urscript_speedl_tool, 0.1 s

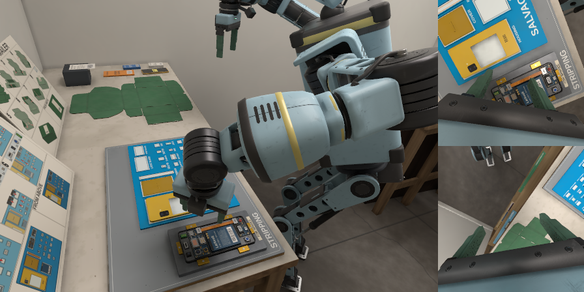R 41 247 986, 0 100 0, -42 0 -91, 110. L -11 450 407, -1 95 31, 95 11 -30, 72. Base. Camera 518, 3 56 83, 100 -5 0

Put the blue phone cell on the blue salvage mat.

speedl(in_tool([0.000, 0.000, 0.000, 0.00, 0.00, 0.00]), a=5) # right
rq_move(0) # right
speedl(in_tool([-0.038, 0.071, -0.027, 0.16, 0.21, -0.63]), a=5) # left
rq_move(88) # left
set_base([0.000, 0.000, 0.00])
